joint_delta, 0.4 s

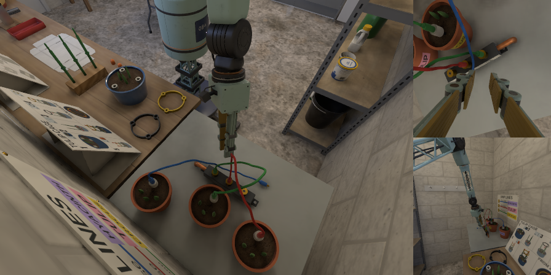R joints 41 47 112 54 -5 31, 657 -580 136, 26 -32 -91, -74 54 -40, 32. Torso joints 227. Camera 793 -880 734, -31 42 -86, 82 58 -1

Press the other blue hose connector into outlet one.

R503536420556623596500
